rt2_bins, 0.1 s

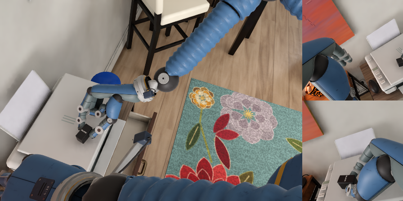R 833 -66 923, 22 74 -64, 96 -28 1, 7, tips 26 51 197, 29 98 199, 11 70 103, -18 67 91. L 770 166 1113, 0 0 -100, -100 0 0, 154, tips 26 17 196, 37 -167 198, 7 -168 200, -22 -169 194. Camera 612 220 1701, 6 -51 -86, -95 -29 11

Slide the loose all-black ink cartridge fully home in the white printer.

0 119 129 128 128 129 114 255 128 128 128 128 128 128 128 128 128 128 128 128 128 128 128 128 128 128 0 128 128 128 128 128 128 128 128 128 128 128 128
